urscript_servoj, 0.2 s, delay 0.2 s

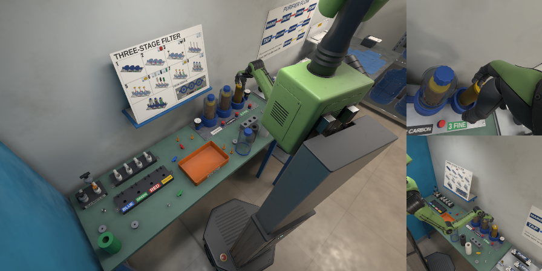R joints 24 7 84 -72 10, 619 -222 225, 0 0 -100, 98 -19 0, 69, tips 15 5 124, 24 88 125, 7 90 125, -10 40 66. Torso joints 936. Base. Camera -228 469 1010, 57 -30 -77, -43 -90 3
servoj([0.4258, 0.1190, 1.4679, -1.2617, 0.1828])
rq_move(72)
set_thumb([0.015, 0.005, 0.124])
set_index([0.024, 0.088, 0.125])
set_middle([0.007, 0.090, 0.125])
set_ring([-0.010, 0.040, 0.066])
set_torso([0.936])
set_base([0.000, 0.000, 0.0000])

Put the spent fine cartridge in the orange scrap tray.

servoj([0.6253, 0.1726, 1.0525, -1.0533, 0.2361])
rq_move(67)
set_thumb([0.015, 0.004, 0.124])
set_index([0.024, 0.090, 0.125])
set_middle([0.007, 0.089, 0.125])
set_ring([-0.010, 0.041, 0.066])
set_base([0.000, 0.000, -0.0001])
